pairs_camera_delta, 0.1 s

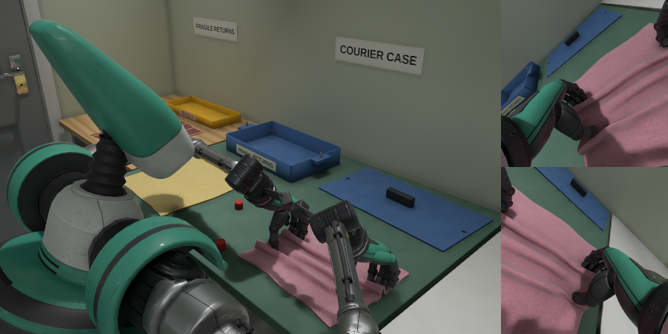R 216 230 882, 4 91 42, 79 -29 55, 58, tips 15 9 124, 21 82 125, 4 83 126, -12 81 122, -28 83 109. L 86 165 1030, 4 91 42, -77 29 -56, 60, tips 15 -8 124, 21 -83 125, 4 -83 126, -12 -81 122, -28 -83 109. Base. Camera 601, -2 -91 -42

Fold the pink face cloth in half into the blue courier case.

R: position x=-3 y=+3 z=-1 rotation rx=-0.2 ry=-0.1 rz=+0.3 grip=-26 thumb thumb_x=+2 thumb_y=+26 thumb_z=-3 index index_x=-1 index_y=-12 index_z=-1 middle middle_x=+0 middle_y=-6 middle_z=-1 ring ring_x=+0 ring_y=-4 ring_z=+0 little little_x=+0 little_y=-4 little_z=+0 | L: position x=-2 y=+3 z=-1 rotation rx=-0.2 ry=-0.2 rz=+0.4 grip=-9 thumb thumb_x=+0 thumb_y=-9 thumb_z=+0 index index_x=+0 index_y=+3 index_z=+0 middle middle_x=+0 middle_y=+3 middle_z=+0 ring ring_x=+0 ring_y=+4 ring_z=+0 little little_x=+0 little_y=+3 little_z=+0 | base forward=+0 left=+0 turn_left=+0.0
